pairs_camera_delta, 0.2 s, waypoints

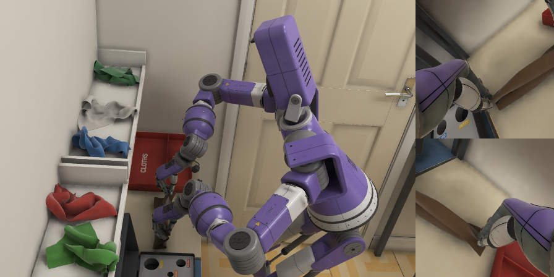R -145 195 1786, 1 80 60, -100 4 -4, 0, tips 15 40 126, 21 52 126, 4 50 125, -13 47 122. L -141 307 1626, -3 81 59, 100 5 -2, 0, tips 15 -38 125, 21 -52 126, 5 -50 126, -12 -47 122. Base. Camera 1305, 9 -80 -59

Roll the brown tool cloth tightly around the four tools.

R: position x=+3 y=-1 z=+1 rotation rx=+0.2 ry=+0.1 rz=-0.1 thumb thumb_x=+2 thumb_y=+23 thumb_z=-9 index index_x=-1 index_y=-13 index_z=-5 middle middle_x=+1 middle_y=-6 middle_z=-3 ring ring_x=+0 ring_y=+1 ring_z=+0 | L: position x=+2 y=+1 z=+0 rotation rx=+0.0 ry=+0.1 rz=-0.1 thumb thumb_x=+1 thumb_y=-21 thumb_z=-8 index index_x=-1 index_y=+13 index_z=-5 middle middle_x=+0 middle_y=+6 middle_z=-3 ring ring_x=+0 ring_y=+0 ring_z=+0 | base forward=+0 left=+0 turn_left=+0.0
